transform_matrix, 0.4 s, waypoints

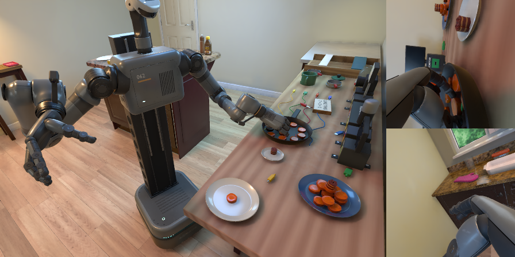R 488 -390 292, 78 43 -46, 44 -89 -9, 96, tips 17 -13 122, 29 106 123, 6 107 125, -18 107 121. L 507 415 23, 11 69 -72, -99 3 -12, 19, tips 17 -22 123, 26 -71 125, 6 -44 74, -13 -40 67. Camera 953 -345 576, -71 44 -54, 56 82 -7
right matrix: 0.453 0.439 0.776 0.488 0.134 -0.894 0.428 -0.390 0.881 -0.090 -0.464 0.292; gripper: 0.096; thumb: 0.017 -0.013 0.122; index: 0.029 0.106 0.123; middle: 0.006 0.107 0.125; ring: -0.018 0.107 0.121
left matrix: 0.062 -0.992 0.107 0.507 -0.724 0.029 0.689 0.415 -0.687 -0.120 -0.717 0.023; gripper: 0.019; thumb: 0.017 -0.022 0.123; index: 0.026 -0.071 0.125; middle: 0.006 -0.044 0.074; ring: -0.013 -0.040 0.067

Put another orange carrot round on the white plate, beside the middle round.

right matrix: 0.453 0.439 0.776 0.488 0.134 -0.894 0.428 -0.390 0.881 -0.089 -0.464 0.292
left matrix: 0.060 -0.992 0.108 0.507 -0.724 0.031 0.689 0.415 -0.687 -0.119 -0.717 0.022; gripper: 0.002; thumb: 0.018 -0.027 0.122; index: 0.026 -0.066 0.123; middle: 0.006 -0.044 0.072; ring: -0.013 -0.040 0.064
